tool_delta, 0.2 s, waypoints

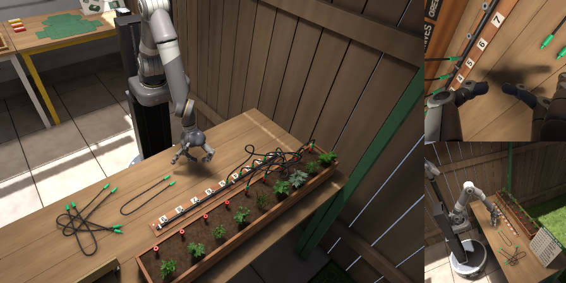R -19 959 831, 25 95 -21, -91 30 28, 24, tips 0 -25 158, 30 125 157, 0 22 160, -30 125 157. Base. Camera 1873, 3 70 71, 100 -4 0

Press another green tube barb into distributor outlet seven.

R541546508485488519501t500500500i500500500m500500500r500500499 B500500500
